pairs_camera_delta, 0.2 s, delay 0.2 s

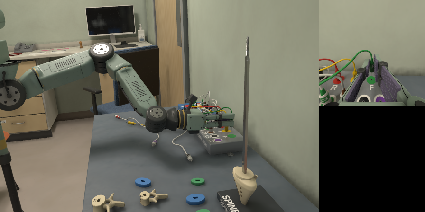R 232 44 1006, 99 0 13, 12 24 -96, 11. Base. Camera 1221, -6 -95 -30

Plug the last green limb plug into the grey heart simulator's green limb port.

position x=+1 y=+4 z=+2 rotation rx=+2.5 ry=+2.4 rz=-1.3 grip=-11 | base forward=+0 left=+0 turn_left=+0.0
